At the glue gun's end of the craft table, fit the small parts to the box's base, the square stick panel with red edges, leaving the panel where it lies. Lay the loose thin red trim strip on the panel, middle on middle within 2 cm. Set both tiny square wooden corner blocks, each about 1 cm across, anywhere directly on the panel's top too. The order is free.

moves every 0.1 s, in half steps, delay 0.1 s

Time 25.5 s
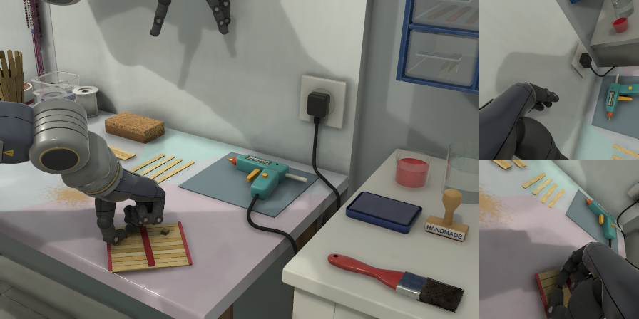C526 R458626432500600500553500585000t518535606i519555608m506544566r490541560l479540554e376564382 L477565502500600500402500478096t515512623i521394624m504394625r487393622l472396602e409551551

Rt499500500i500497499
R498500499i500499500r500500499l501500500
R498498499t501499500i500501500r500499501l500500501
R498496499t501498500i500502500
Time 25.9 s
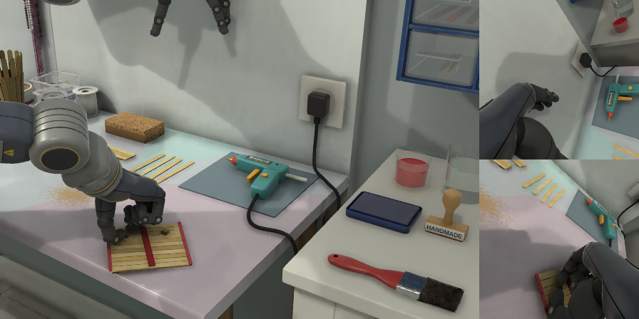C526 R458626432500600500553500585000t518534606i519555608m506544566r490541559l479540554e376564382 L477565502500600500402500478096t515512623i521394624m504394625r487393622l472396602e409551551

R498496499t501496500i500504499
R498492499t500495500i500505500
R501486498t499489501i499514500m500500504r500500502l500500502
R502472497t498488501i498516500m500500506r500500504
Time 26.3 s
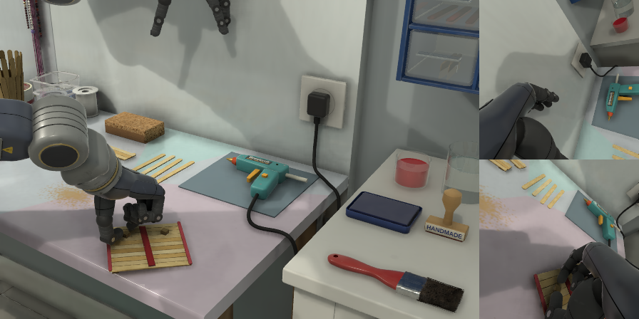C526 R458625432500600500553500585010t518528606i519562608m506544567r490541561l478540555e376564382 L477565502500600500402500478096t515512623i521394624m504394625r487393622l472396602e409551551

R506458495t499491502i498513500m500500506r500500504e498500509
R517444488t499496500i498506500m500500504r500500502l501500502
R530436480r500500502
R543432470
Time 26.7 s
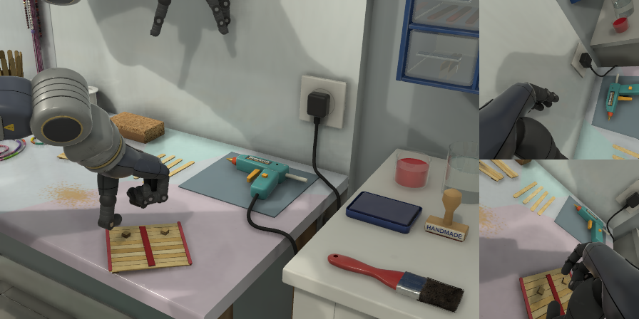C526 R462613430500600500553500585025t517519607i516575608m506543573r490540564l478540557e378566383 L477565502500600500402500478096t515512623i521394624m504394625r487393622l472396602e409551551

R551434466m500500501l500500501
R543446470r500500501l500499501
R529462479
R514480488
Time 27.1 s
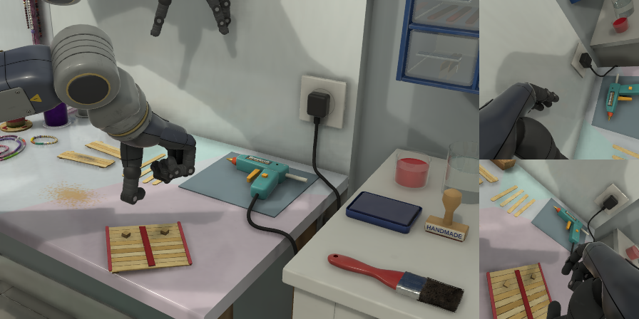C526 R471602424500600500553500585025t516519607i516575608m506543574r490540566l478540559e389573385 L477565502500600500402500478096t515512623i521394624m504394625r487393622l472396602e409551551

R504492495l501500501
hold
hold
hold
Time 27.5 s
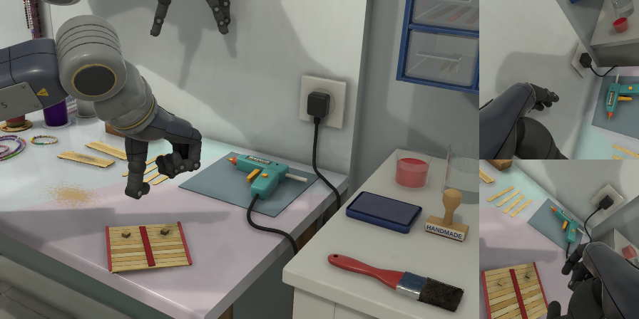C526 R472601424500600500553500585025t516519607i516575608m506543574r490540566l479539559e390574385 L477565502500600500402500478096t515512623i521394624m504394625r487393622l472396602e409551551

hold
hold
hold
hold
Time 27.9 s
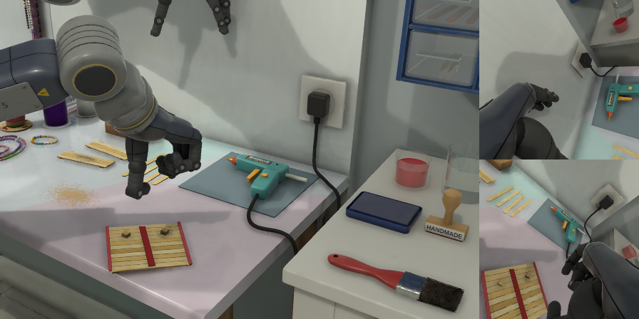C526 R472601424500600500553500585025t516519607i516575608m506543574r490540566l479539559e390574385 L477565502500600500402500478096t515512623i521394624m504394625r487393622l472396602e409551551

hold
hold
hold
hold
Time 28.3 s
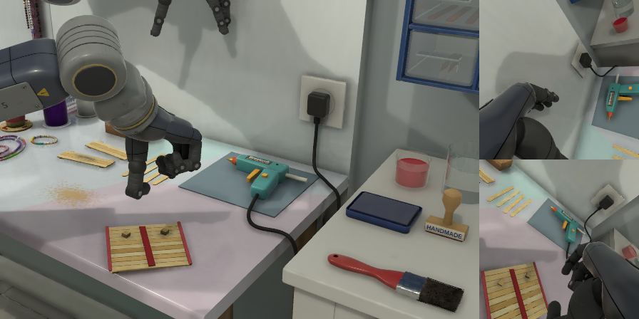C526 R472601424500600500553500585025t516519607i516575608m506543574r490540566l479539559e390574385 L477565502500600500402500478096t515512623i521394624m504394625r487393622l472396602e409551551

done
